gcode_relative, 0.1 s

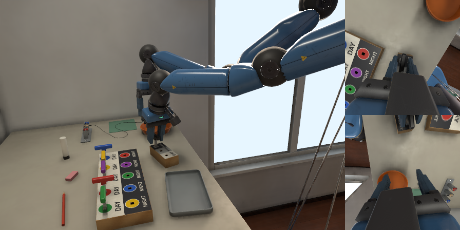R 649 -348 118, 5 10 -99, 93 35 8, 74. L 645 -206 70, 12 -30 -95, -93 -36 0, 28. Camera 689 656 450, -12 -94 -33, -99 14 -4

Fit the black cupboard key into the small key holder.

T2 G91 G1 X0.0 Y0.0 Z0.0 A0.0 B0.0 C0.0 S0.4
